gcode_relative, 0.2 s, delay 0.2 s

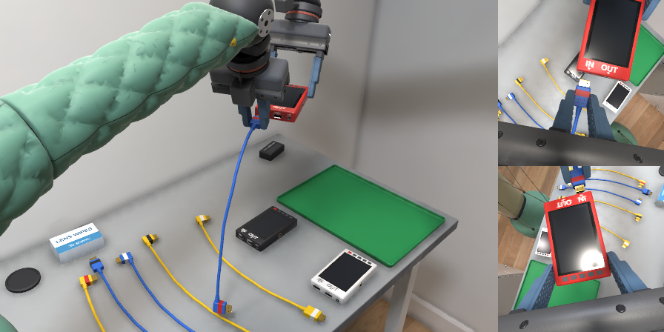R 810 -377 314, -23 45 -86, 88 47 1, 71. L 761 -240 314, 17 -33 -93, -88 -47 0, 19. Camera 226 298 694, 61 -59 -53, -69 -72 1

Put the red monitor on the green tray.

T1 G91 G1 X0.2 Y-0.1 Z-0.2 A0.0 B0.0 C0.0 S61.6
T2 G91 G1 X0.4 Y-0.5 Z0.0 A0.0 B0.0 C0.0 S0.0
